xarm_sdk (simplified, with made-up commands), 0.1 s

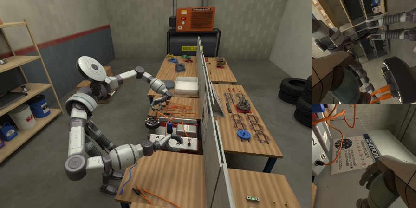R 843 -256 236, 87 5 -48, 22 84 49, 35, tips 21 30 153, 34 85 154, 9 85 154. L 577 244 212, 9 -98 -18, 98 12 -14, 25, tips 21 -35 153, 34 -80 154, 9 -80 154. Base. Camera 875 -1159 1148, -18 84 -52, 98 18 -4
right.set_servo_cartesian([842.7, -255.9, 235.7, 134.5, 46.5, 128.7])
right.set_gripper_position(247)
right.move_thumb(21.3, 30.2, 152.8)
right.move_index(34.1, 85.1, 154.3)
right.move_middle(8.9, 85.4, 154.4)
left.set_servo_cartesian([577.3, 244.3, 212.5, -143.5, 76.7, 132.7])
left.set_gripper_position(175)
left.move_thumb(21.4, -35.3, 153.1)
left.move_index(33.7, -80.2, 154.5)
left.move_middle(9.0, -80.3, 154.4)
base.move(0.0, 0.0, 0.0)

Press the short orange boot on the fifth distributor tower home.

right.set_servo_cartesian([843.0, -255.8, 235.4, 134.5, 46.5, 128.7])
right.set_gripper_position(248)
right.move_thumb(21.5, 30.0, 152.9)
right.move_index(34.1, 85.5, 154.4)
right.move_middle(8.8, 85.6, 154.4)
left.set_servo_cartesian([572.5, 241.4, 211.7, -151.5, 77.7, 130.5])
left.set_gripper_position(180)
left.move_thumb(21.5, -35.4, 153.0)
left.move_index(33.8, -79.9, 154.5)
left.move_middle(8.8, -80.1, 154.3)
base.move(0.0, 0.1, 0.0)
